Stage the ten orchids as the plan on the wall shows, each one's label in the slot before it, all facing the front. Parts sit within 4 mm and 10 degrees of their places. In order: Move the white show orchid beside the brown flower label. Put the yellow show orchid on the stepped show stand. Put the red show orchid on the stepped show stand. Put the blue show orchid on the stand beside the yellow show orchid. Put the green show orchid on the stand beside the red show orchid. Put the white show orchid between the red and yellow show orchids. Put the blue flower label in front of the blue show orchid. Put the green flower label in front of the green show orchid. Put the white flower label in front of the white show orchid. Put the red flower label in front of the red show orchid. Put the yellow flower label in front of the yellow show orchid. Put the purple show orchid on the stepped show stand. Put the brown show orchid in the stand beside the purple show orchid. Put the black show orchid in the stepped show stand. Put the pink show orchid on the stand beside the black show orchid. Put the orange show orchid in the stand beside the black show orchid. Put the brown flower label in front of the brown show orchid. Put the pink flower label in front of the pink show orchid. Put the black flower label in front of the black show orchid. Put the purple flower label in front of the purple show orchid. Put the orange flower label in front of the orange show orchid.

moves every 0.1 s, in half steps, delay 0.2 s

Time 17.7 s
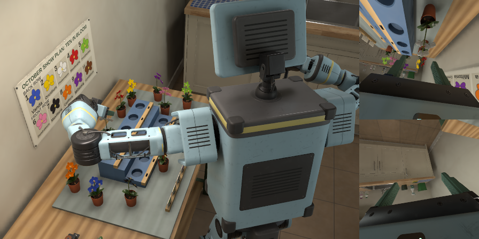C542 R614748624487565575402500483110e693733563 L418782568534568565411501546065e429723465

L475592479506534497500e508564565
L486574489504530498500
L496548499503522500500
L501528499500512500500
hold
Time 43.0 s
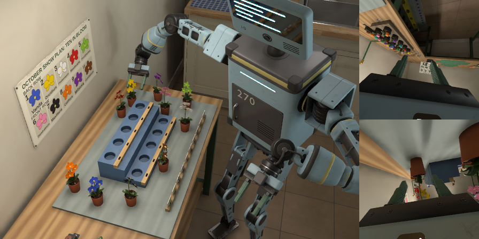C542 R445804651483551416598500481065e498718672 L556749426449567446573500431058e656727435

R487540444500502500500
R489534448
R490524461
R494516475
R497508486
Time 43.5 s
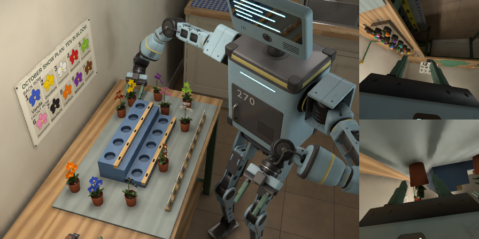C542 R442813639482551416598500479065e495723669 L556749426449567446573500431058e656727434

hold
hold
R501500501500500500480
hold
hold
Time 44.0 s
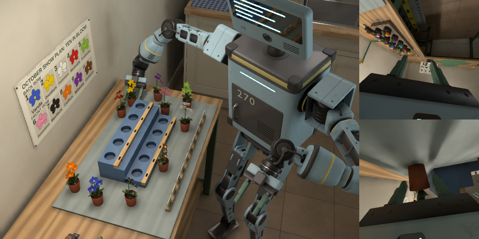C542 R442814638482551416598500479050e495724669 L556749426449567446573500431058e656727435

hold
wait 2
R501468499
R504436496500498500500
R514412483500494500500
R523404464500490500500
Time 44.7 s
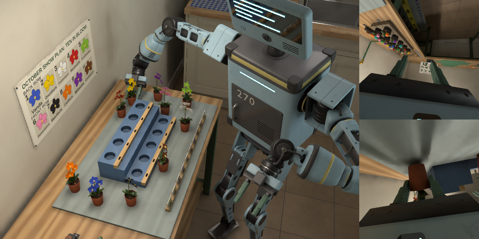C542 R442808637483551416598500480047e498718671 L556749426449567446573500431058e656727435

R531406447499486501500
R536418432497484500500e540448519
R539432421497482500500e530462512
R537440411497480500500e517472505
R533448404496480499500
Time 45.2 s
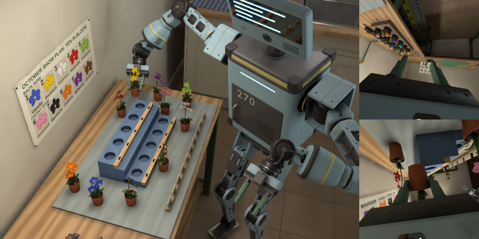C542 R451785622493550414600500492047e508702677 L556749426449567446573500431058e656727434

R525458400496480499500
R514470395497480500500
R503478392497482500500
R490488391499484499500
R481498392499486499500
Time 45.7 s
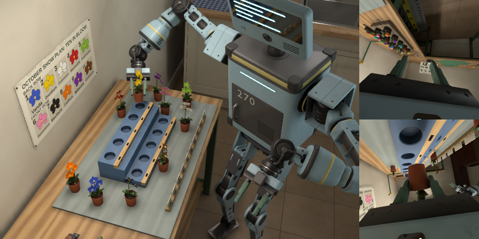C542 R456774594509548413599500511047e505702675 L556749426449567446573500431058e656727434

R473508395500490500500
R466516396501492501500
R460520399501494501500
R458526402503496500500
R456532404503498500500e454582424
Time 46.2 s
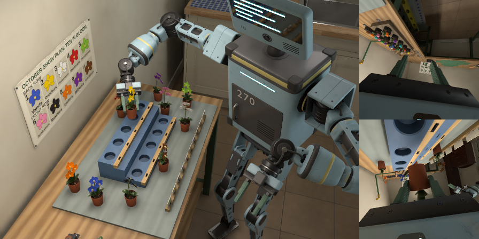C542 R449777565518549415598500521047e490723663 L556749426449567446573500431058e656727434

R458534408504498501500e457564418
R464534425504498501500
R473532447
R485518475501500501500
hold
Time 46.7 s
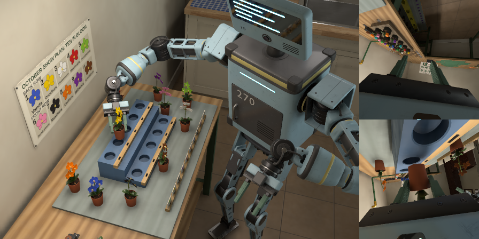C542 R439786542521551417597500524047e480740643 L556749426449567446573500431058e656727434

hold
hold
R500516497
R500532497
R501538499
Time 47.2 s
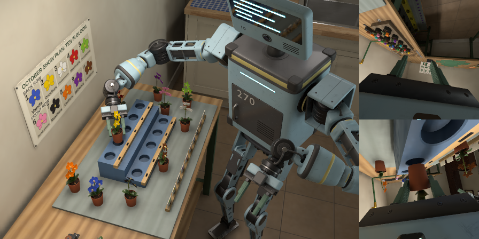C542 R438788542520552417597500524047e480741642 L556749426449567446573500431058e656727434

R501534499
R500520500
hold
R500500500500500500497
hold
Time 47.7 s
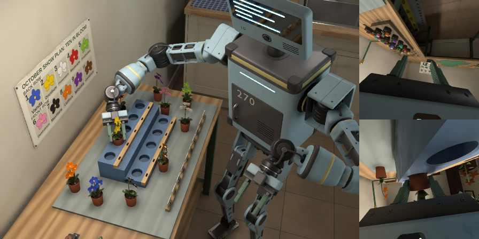C542 R439794542520551417597500524047e480744640 L556749426449567446573500431058e656727434

hold
hold
R500500500500500500512
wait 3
R497492511
R491480533
